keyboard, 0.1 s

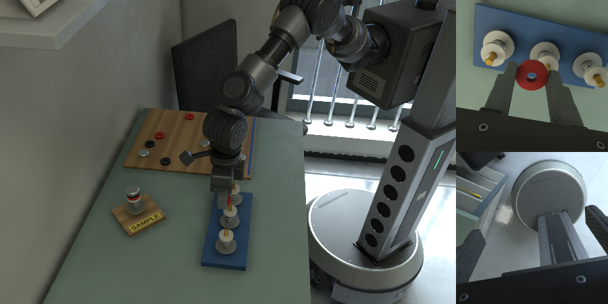R 419 541 1391, 0 100 0, 85 0 53, 110. L 6 691 664, 0 100 1, 12 -1 99, 33. Base. Camera 1616, 2 64 77, 100 -2 0

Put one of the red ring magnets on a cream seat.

L> d2 r2 s13 x8
